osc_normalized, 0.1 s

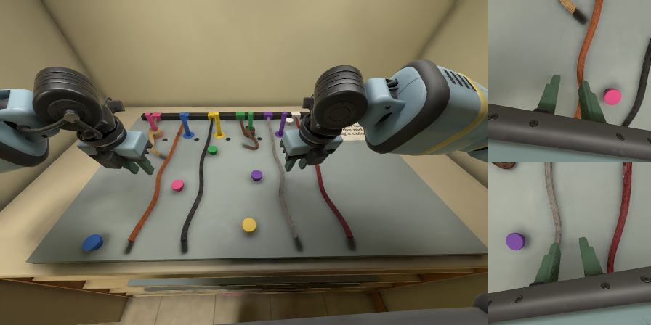R 507 -154 876, 21 3 -98, 16 -99 0, 29. L 515 246 875, 18 0 -98, -10 -100 -2, 29. Base. Head -3 47. Camera 227 -4 1195, 68 -4 -73, -5 -100 0

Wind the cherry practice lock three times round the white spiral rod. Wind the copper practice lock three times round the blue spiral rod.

[-0.116, -0.075, -0.006, 0.000, 0.048, -0.005, 0.41, -0.113, -0.022, -0.004, 0.003, 0.037, -0.023, 0.42, 0.000, 0.000, 0.000, 0.000, 0.000]
